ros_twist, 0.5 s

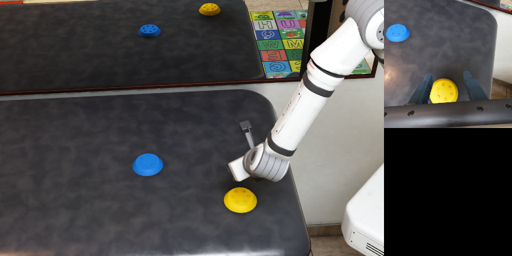R 431 248 1019, 61 -39 -69, -38 -91 18, 54. Camera -163 1067 1994, 52 -56 -65, -74 -67 -2

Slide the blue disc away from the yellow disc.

twist: {linear: {x: 0.148, y: 0.015, z: -0.048}, angular: {x: 0.20, y: 0.39, z: 0.56}}
gripper: {position: 0.054}
